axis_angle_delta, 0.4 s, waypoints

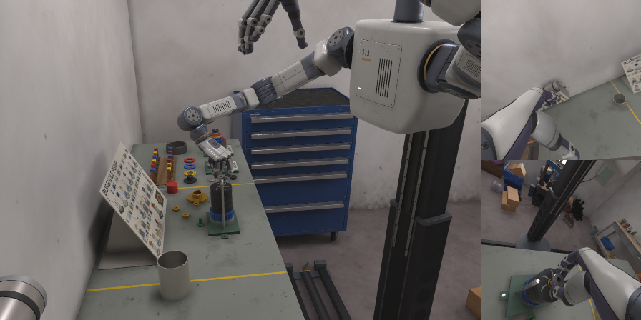R 459 -340 993, 0 0 -100, -67 74 0, 19, tips 15 29 124, 24 64 126, 7 63 125, -10 43 56, -22 42 51. L 530 191 1496, 0 0 -100, -100 0 0, 96, tips 15 12 123, 21 -106 124, 4 -106 125, -13 -107 122, -28 -104 102. Base. Camera 871 873 1589, -34 -86 -39, -93 37 -1

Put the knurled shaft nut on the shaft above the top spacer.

right position: 0.1 0.2 -0.6; gripper: 0.5; thumb: 0.1 1.1 -0.3; index: -0.1 -0.7 -0.2; middle: 0.0 -0.5 -0.2; ring: 0.0 0.0 0.0; little: 0.1 0.0 0.0
left position: 0.0 0.0 0.0
base: 0.0 0.0 0.0
